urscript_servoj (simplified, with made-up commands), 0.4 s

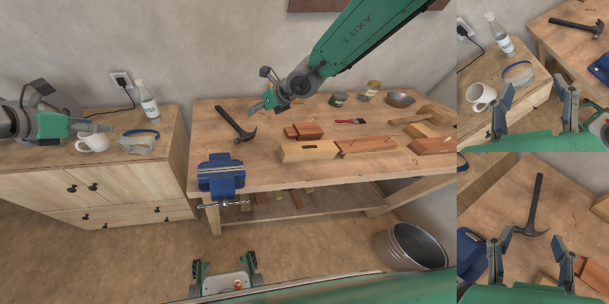R joints 144 1 9 115 140 -11 24, 579 -179 668, 58 27 -77, 40 -92 -2, 68. L joints 106 78 74 130 65 44 38, 509 319 703, 68 -35 -64, -44 -90 2, 69. Torso joints 386. Base. Camera 120 -7 986, 65 -9 -76, -13 -99 0
right: servoj([2.5069, 0.0088, 0.1486, 2.0010, 2.4474, -0.1971, 0.4104])
right: rq_move(104)
left: servoj([1.8431, 1.3544, 1.2983, 2.2687, 1.1312, 0.7616, 0.6709])
left: rq_move(103)
set_torso([0.386])
set_base([0.000, 0.000, 0.0000])

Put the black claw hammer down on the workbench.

halt
